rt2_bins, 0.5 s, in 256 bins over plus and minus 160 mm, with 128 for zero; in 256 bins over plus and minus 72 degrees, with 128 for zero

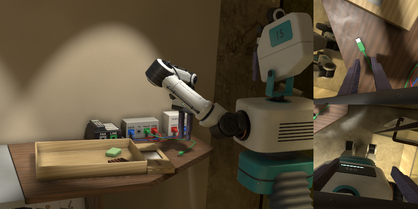R 215 -50 359, 0 0 -100, 0 -100 0, 128. L 365 254 74, 0 0 -100, 88 48 0, 27. Base. Camera -1368 1054 642, 91 -35 -22, -35 -94 4

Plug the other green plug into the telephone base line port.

0 128 128 128 128 128 128 0 114 144 116 128 128 149 200 128 128 128
